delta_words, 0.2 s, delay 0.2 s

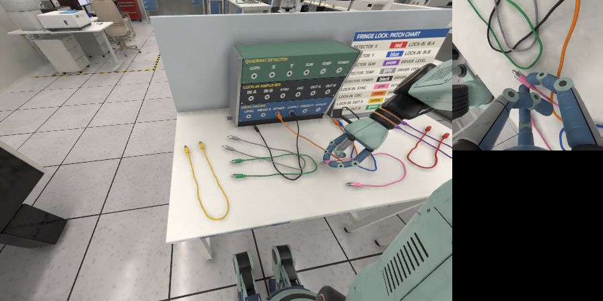R 324 376 286, -48 86 -16, 82 51 27, 18, tips 0 29 108, 11 1 143, -10 -1 142. Base. Head -9 49. Camera 1276, 0 75 66, 100 0 0

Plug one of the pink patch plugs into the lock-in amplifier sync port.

R left 15 up 87 away 18 tipnear 3 cw 24 tipright 13 close 15t500500501i483498490m516500492 B500500500 E499500
